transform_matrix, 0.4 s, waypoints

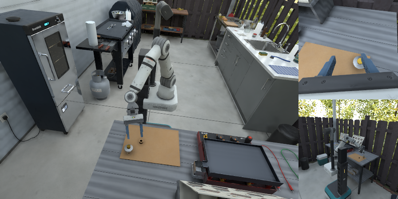R -126 -592 987, 22 -67 -70, -95 -31 -1, 66. Base. Camera -45 -1158 1726, -3 78 -63, 99 9 7
matrix: 0.213 -0.951 0.224 -0.126 -0.671 -0.309 -0.674 -0.592 0.711 -0.007 -0.704 0.987; gripper: 0.066
base: 0.000 0.000 0.000

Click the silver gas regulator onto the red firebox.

matrix: 0.174 -0.969 0.174 -0.164 -0.690 -0.246 -0.681 -0.600 0.702 -0.001 -0.712 0.937
